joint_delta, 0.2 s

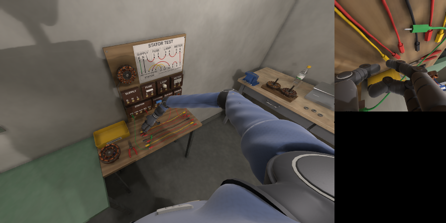R joints 63 35 -95 77 -37 18 -27, 814 -39 45, 0 70 -71, -92 28 28, 1, tips 0 -37 171, 15 -2 169, -15 -25 119. Torso joints 934. Base. Head -20 45. Camera 134 -34 931, 66 -23 -72, -34 -94 0

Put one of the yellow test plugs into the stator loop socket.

R491490498479505513489501t500500500i500500500m500500501 B500500500
